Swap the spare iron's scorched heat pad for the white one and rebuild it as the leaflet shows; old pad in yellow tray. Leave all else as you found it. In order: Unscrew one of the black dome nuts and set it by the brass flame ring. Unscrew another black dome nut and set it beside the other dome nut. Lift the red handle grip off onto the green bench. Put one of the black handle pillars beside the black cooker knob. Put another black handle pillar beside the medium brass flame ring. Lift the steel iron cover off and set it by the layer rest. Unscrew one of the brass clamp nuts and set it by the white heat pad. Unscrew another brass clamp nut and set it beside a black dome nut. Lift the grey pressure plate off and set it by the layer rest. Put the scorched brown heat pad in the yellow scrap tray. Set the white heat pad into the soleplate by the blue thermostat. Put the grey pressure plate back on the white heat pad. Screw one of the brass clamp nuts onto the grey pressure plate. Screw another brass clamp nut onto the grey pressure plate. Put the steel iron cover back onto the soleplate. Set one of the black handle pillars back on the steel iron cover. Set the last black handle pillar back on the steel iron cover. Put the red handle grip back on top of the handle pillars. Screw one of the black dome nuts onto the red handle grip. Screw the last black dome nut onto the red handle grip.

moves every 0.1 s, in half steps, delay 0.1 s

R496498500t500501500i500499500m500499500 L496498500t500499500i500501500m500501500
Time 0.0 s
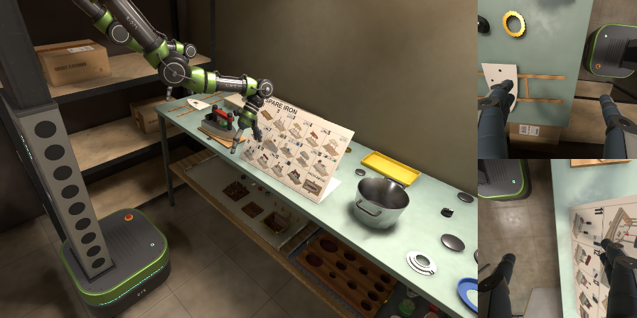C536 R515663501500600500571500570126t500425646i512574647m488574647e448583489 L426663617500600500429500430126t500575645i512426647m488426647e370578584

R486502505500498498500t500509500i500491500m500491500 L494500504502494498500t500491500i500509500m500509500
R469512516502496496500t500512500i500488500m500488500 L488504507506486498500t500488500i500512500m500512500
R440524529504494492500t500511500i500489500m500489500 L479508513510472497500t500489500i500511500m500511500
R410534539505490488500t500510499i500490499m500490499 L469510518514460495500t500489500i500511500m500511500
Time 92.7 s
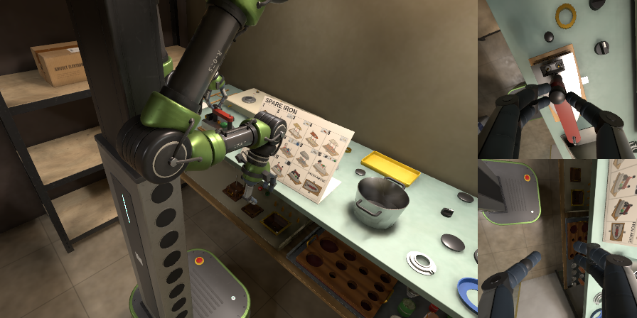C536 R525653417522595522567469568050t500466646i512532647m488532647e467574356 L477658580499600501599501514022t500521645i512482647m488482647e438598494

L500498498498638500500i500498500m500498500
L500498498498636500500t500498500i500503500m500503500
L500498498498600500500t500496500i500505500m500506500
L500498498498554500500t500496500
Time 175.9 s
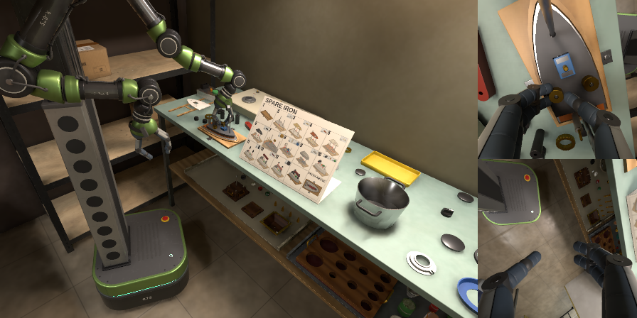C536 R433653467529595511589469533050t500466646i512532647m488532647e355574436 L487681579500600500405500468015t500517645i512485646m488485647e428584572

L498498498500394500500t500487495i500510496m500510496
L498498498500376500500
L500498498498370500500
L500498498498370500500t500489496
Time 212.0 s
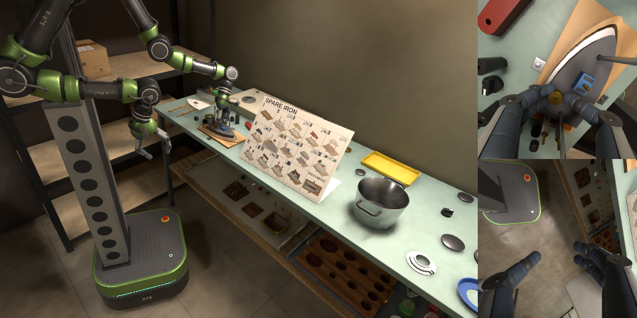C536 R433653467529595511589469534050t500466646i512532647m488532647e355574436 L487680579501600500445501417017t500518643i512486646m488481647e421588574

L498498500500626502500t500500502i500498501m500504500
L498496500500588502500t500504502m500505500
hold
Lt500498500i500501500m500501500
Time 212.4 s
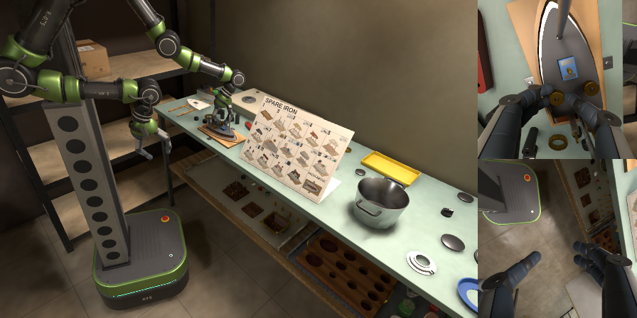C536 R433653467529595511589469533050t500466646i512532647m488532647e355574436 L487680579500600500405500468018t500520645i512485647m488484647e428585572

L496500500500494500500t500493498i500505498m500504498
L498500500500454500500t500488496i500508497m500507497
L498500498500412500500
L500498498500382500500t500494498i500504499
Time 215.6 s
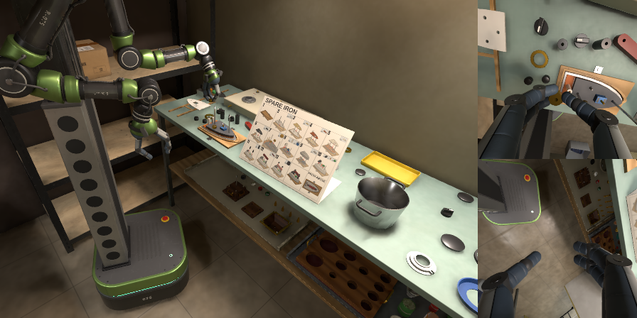C536 R433653467529595511589469533050t500466646i512532647m488532647e355574437 L470658601500600499582500443010t500515645i512493645m488483647e382598566

L453554558502422500500t500489496m500517493
L453560560502422500500i500503499m500518493
L453566560502420500500
L455568558502420500500
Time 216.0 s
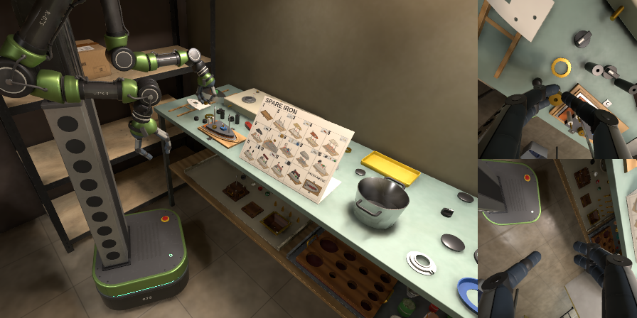C536 R433653467529595511589469533050t500466646i512532647m488532647e355574437 L462668611500600499599500487009t500514645i512493645m488483647e377598562

L455572556502424500500
L459574550502432500500
L468566538502448500500
L481552525502466500500
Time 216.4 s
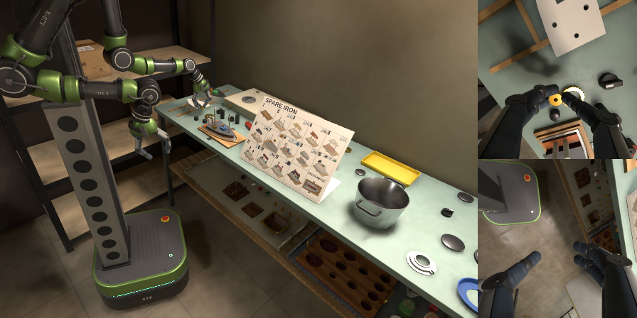C536 R433653467529595511589469533050t500466646i512532647m488532647e355574437 L453682622500600499593500538009t500514645i512494645m488483647e376598562

L489530511502482500500
Lt500491497i500501500m500517494
Lt500493498i500499500m500515494
L500500500
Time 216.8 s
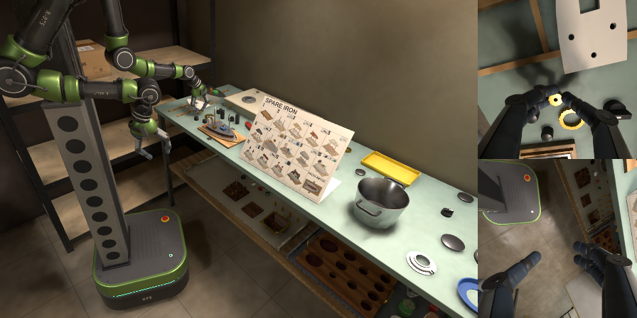C536 R433653467529595511589469533050t500466646i512532647m488532647e355574437 L452687624500600500588500548009t500515645i512493645m488483647e377598562

hold
hold
hold
L498506502
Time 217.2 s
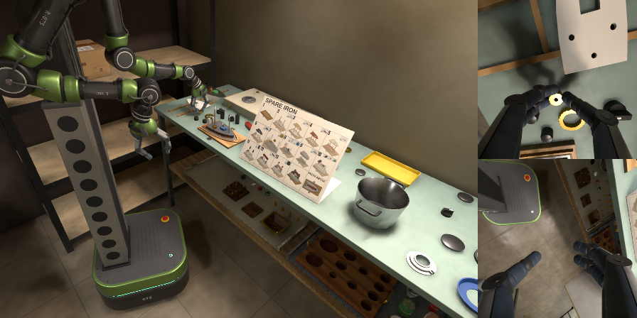C536 R433653467529595511589469533050t500466646i512532647m488532647e355574437 L452687624500600500588500548010t500515645i512493645m488483647e377598562

L498512506
L498516506
L498516502498500500500t500494498m500511496
L498512500t500498499m500504499
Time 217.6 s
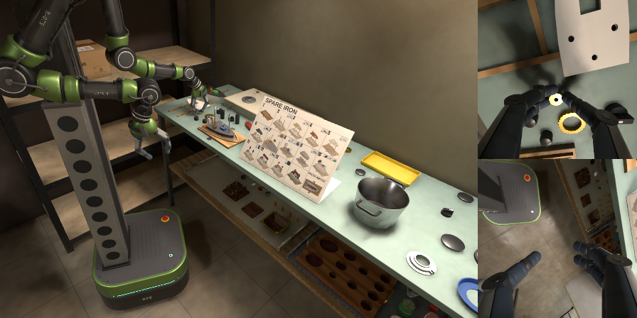C536 R433653467529595511589469533050t500466646i512532647m488532647e355574437 L451689625500600500588500548010t500515645i512493645m488483647e378598563

Lt500501500i500499500m500499500
Lt500502500i500498500m500498500
Lt500503500i500496500m500497500
Lt500504500i500495500m500495500
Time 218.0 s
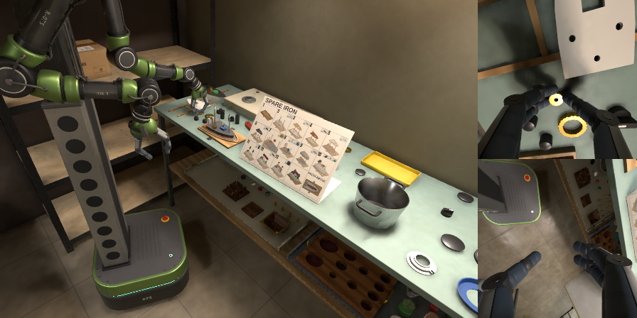C536 R433653467529595511589469533050t500466646i512532647m488532647e355574437 L451690625500600499588500548013t500517645i512492645m488482647e379598564

Lt500508500i500488501m500492500
Lt500509500i500488501m500491500
Lt500509500m500492500
Lm500494500
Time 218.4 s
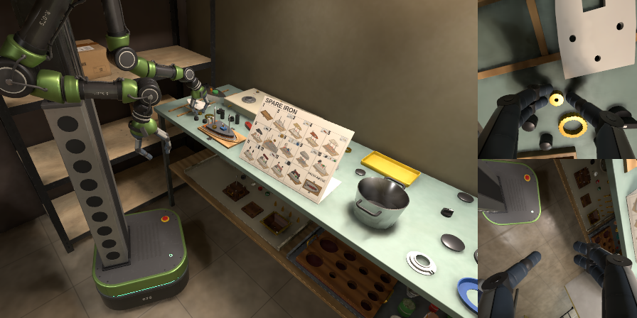C536 R433653467529595511589469533050t500466646i512532647m488532647e355574437 L451690625500600499588500548029t500525645i512481646m488476647e379598564

Lt500504500
Lt500499500i500501500m500501500
Lt500492499i500505499m500506499
Lt500486497i500509498m500511498
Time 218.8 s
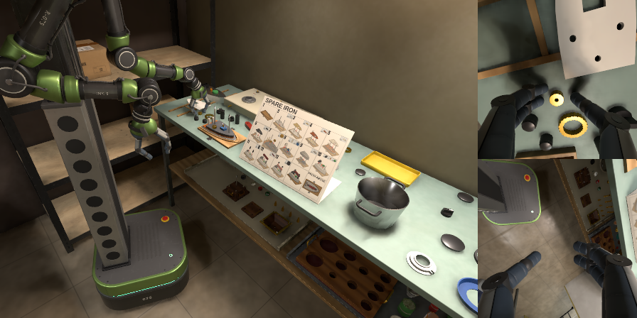C536 R433653467529595511589469533050t500466646i512532647m488532647e355574437 L451690625500600499588500548033t500527645i512479646m488474646e379598564

L500502500t500486496i500509497m500511497
Lt500489497m500510498
Lt500507503i500492502m500496502
L500498500t500510504m500494503
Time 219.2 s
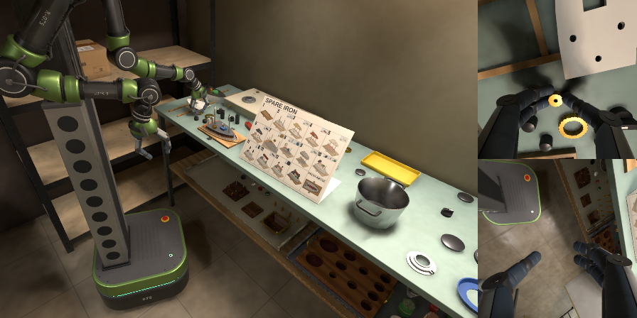C536 R433653467529595511589469533050t500466646i512532647m488532647e355574437 L451691625500600499588500548015t500516643i512486644m488481645e379598564

Lt500512504m500494502
Lm500494502
L498492500m500496501
L498476500t500504501m500499500
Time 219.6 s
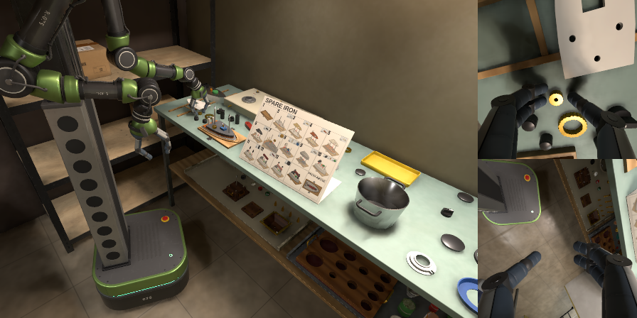C536 R433653467529595511589469533050t500466646i512532647m488532647e355574437 L451690625500600499588500548033t500526646i512477646m488475647e378598563

L494448504500502500500t500501500m500501499
L488416505t500498499m500502499
L480392509t500497499
L469380510500504500500t500497499
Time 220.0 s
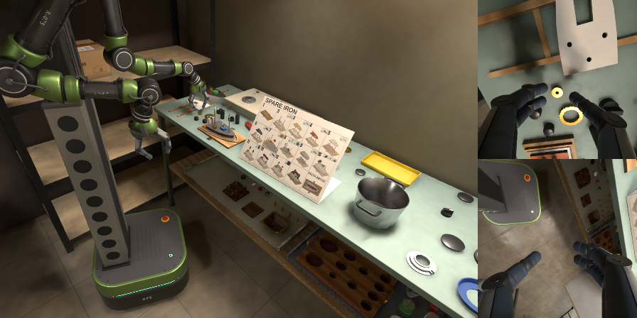C536 R433653467529595511589469533050t500466646i512532647m488532647e355574436 L450678626500600500588500547032t500526646i512477646m488476647e375598560

L461378514
L455378518500506500500
L451378521500506500500
L445382523500506502500
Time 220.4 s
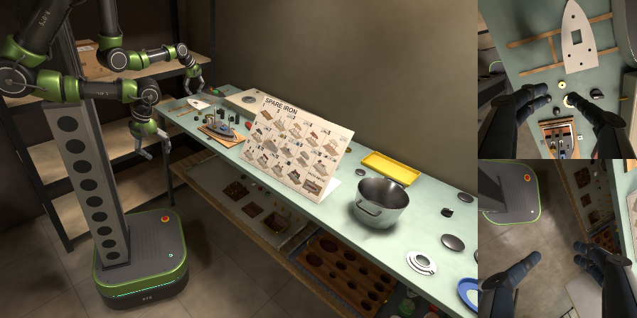C536 R433653467529595511589469533050t500466646i512532647m488532647e355574436 L443659629501600500589499545031t500524645i512477646m488476647e372598556

L443384525500506502500
L441386525500506502500
L437388527500508502500
L435388527500508502500
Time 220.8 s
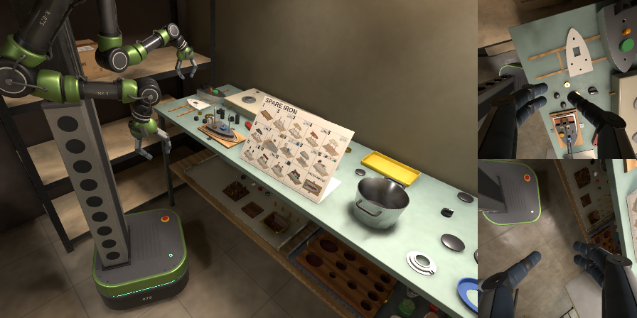C536 R433653467529595511589469533050t500466646i512532647m488532647e355574437 L432636633501600500591499541030t500524645i512477646m488476647e373597553

L432390529500508502500
L432390531500508500500
L432396531500508500500
L434402529500508502500
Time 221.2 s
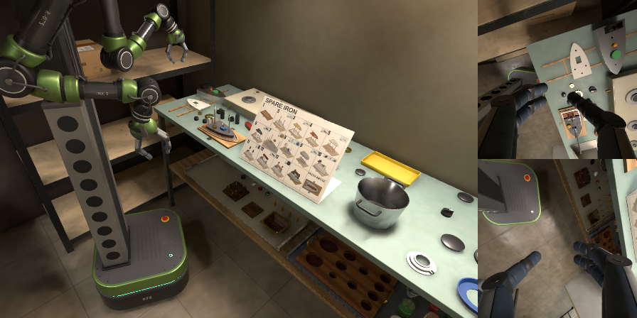C536 R433653467529595511589469533050t500466646i512532647m488532647e355574437 L420617638501600501593499536030t500524645i512477646m488476647e377598558

L443418525498506502500
L457438520498504502500
L473462513
L488482505
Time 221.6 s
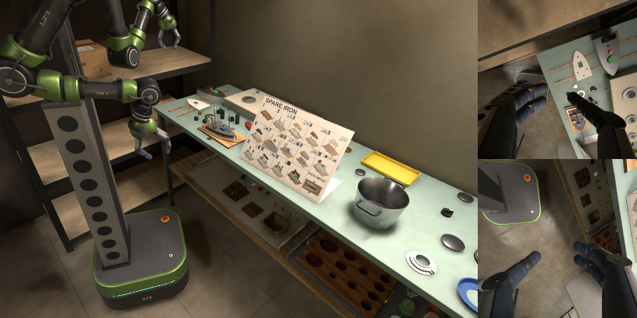C536 R433653467529595511589469533050t500466646i512532647m488532647e355574437 L412605642500600500594500534030t500524645i512477646m488476647e380598567

hold
hold
hold
L500500498
hold
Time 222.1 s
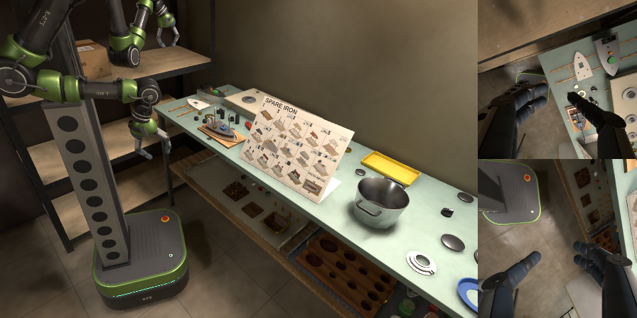C536 R433653467529595511589469533050t500466646i512532647m488532647e355574437 L411604642500600500594500534030t500524645i512477646m488476647e380598568

B501498500
B503493500
B507485500
B511476500
B515469500
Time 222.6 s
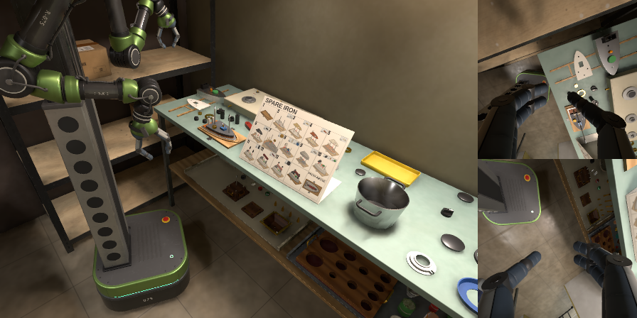C536 R435653464529595510589469534050t500466646i512532647m488532647e359574432 L413604640500600499594500534030t500524645i512477646m488476647e384598563

B518462500
B521455500
B524450500
B526445500
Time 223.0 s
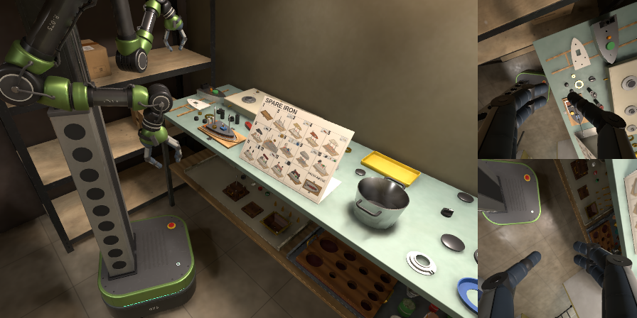C536 R449653450529595510589469533050t500466646i512532647m488532647e373574418 L427604625500600500594500534030t500524645i512477646m488476647e398598549

B528442500
B529438500
B530436500
B531435499
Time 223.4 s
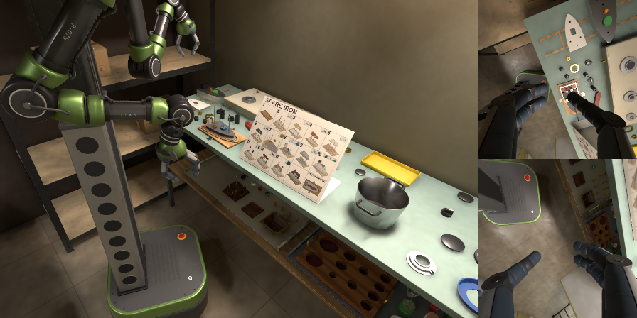C536 R468653430529595511589469534050t500466646i512532647m488532647e393574396 L446604605500600500594500534030t500524645i512477646m488476647e418598528

B531435499
B530436500
B529438500
B528442500
